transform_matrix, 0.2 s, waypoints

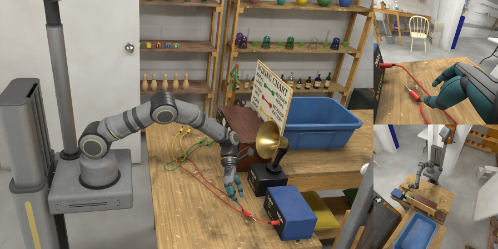R 553 -138 60, 40 -40 -82, -70 -72 0, 13, tips 13 21 104, 13 58 105, 6 36 63. Base. Camera 167 -993 847, 18 86 -48, 98 -17 6
matrix: 0.590 -0.699 0.405 0.553 -0.575 -0.715 -0.397 -0.138 0.567 0.001 -0.824 0.060; gripper: 0.013; thumb: 0.013 0.021 0.104; index: 0.013 0.058 0.105; middle: 0.006 0.036 0.063
base: 0.000 0.000 0.000

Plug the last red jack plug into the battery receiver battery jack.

matrix: 0.590 -0.698 0.405 0.562 -0.575 -0.716 -0.397 -0.148 0.567 0.002 -0.824 0.049; gripper: 0.014; thumb: 0.012 0.020 0.104
